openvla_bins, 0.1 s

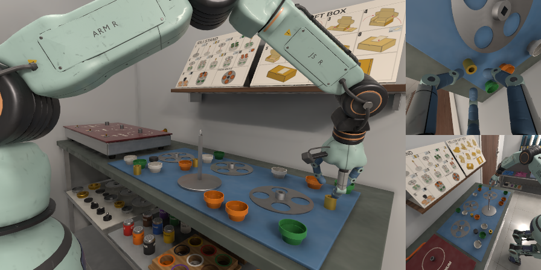R 342 130 562, 13 83 53, 35 -54 76, 42, tips 0 -29 147, 25 15 147, -25 14 146. Base. Camera 291, 2 -99 -17

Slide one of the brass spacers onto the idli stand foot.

128 128 128 128 128 128 75 128 128 128 128 128 128 128 128 128 128 128 128
